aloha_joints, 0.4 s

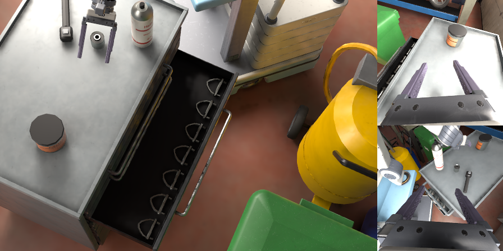R joints 1 7 93 47 91 90, 618 -11 535, -12 73 -67, 99 0 -17, 80. L joints 7 13 117 103 -38 122, 740 384 391, 44 65 -62, 89 -43 18, 68. Torso joints 695. Camera 857 1172 1999, -18 -29 -94, -93 35 7
[0.115, 0.232, 2.041, 1.802, -0.663, 2.133, 0.85, 0.010, 0.115, 1.624, 0.817, 1.581, 1.566, 1.00, 0.695]

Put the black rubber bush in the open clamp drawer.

[-0.177, 0.234, 2.277, 1.622, -0.815, 2.383, 0.85, 0.010, 0.116, 1.624, 0.817, 1.581, 1.566, 1.00, 0.695]
